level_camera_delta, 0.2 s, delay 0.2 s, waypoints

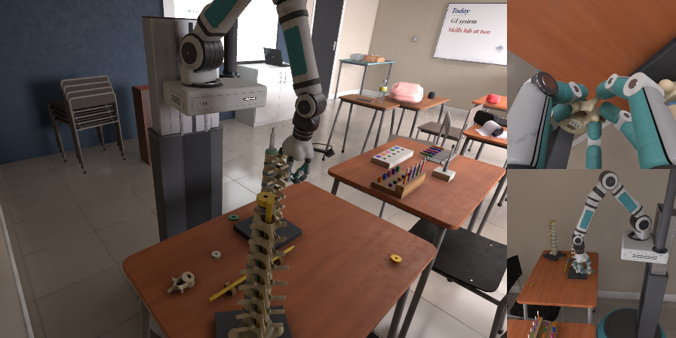R 144 450 868, -12 99 12, -89 -5 -45, 30, tips 0 -20 143, 21 -7 143, 11 14 142, -14 27 145, -26 -13 144. Base. Camera 574, 2 44 90, 100 -5 0

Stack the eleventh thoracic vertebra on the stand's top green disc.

R486392474499500499486t500500499i496501498m500500500r501491497l506506497 B500500500
